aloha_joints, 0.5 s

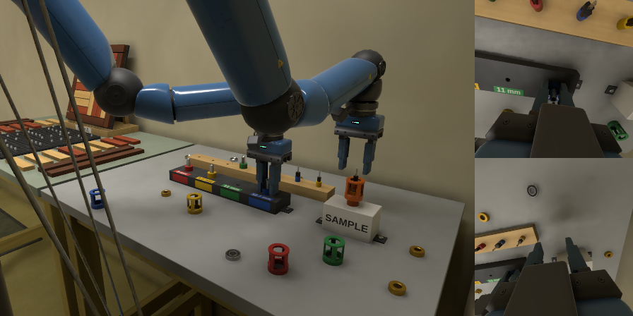R joints 7 26 79 0 -105 -7, 583 -277 952, 0 0 -100, 0 -100 0, 46. L joints -41 25 70 0 -95 41, 464 -115 895, 0 0 -100, 0 -100 0, 23. Torso joints 777. Base. Camera -171 -516 1203, 75 59 -30, 61 -79 0
[-0.711, 0.437, 1.220, 0.001, -1.658, 0.712, 0.24, 0.121, 0.449, 1.381, -0.002, -1.831, -0.120, 0.49, 0.777, 0.000, 0.000, 0.000]

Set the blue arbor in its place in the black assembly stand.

[-0.711, 0.434, 1.221, 0.001, -1.655, 0.711, 0.44, 0.120, 0.448, 1.382, -0.002, -1.831, -0.120, 0.49, 0.777, 0.000, 0.000, 0.000]
